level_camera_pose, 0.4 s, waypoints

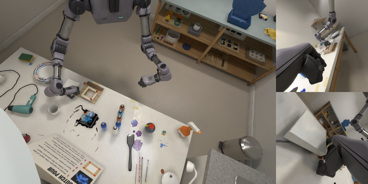R -348 1164 539, 31 94 -15, 61 -8 79, 15, tips 15 26 108, 23 68 109, 5 44 74, -11 40 66, -27 38 60. L 165 1026 606, -42 91 -8, 89 42 17, 0, tips 21 -44 80, 20 -47 124, 5 -44 74, -11 -40 66, -27 -38 60. Base. Camera 1914, 13 88 46, 99 -14 0
R413791385531594485561492579015t500500500i500500500m500500500r500500500l500500500 L541757401458591492589542517000t500500500i500500500m500500500r500500500l500500500 B500500500

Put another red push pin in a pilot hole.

R413791385531594485561492579010t500504501i499495500m500500499r500499500 L541757402i500501500
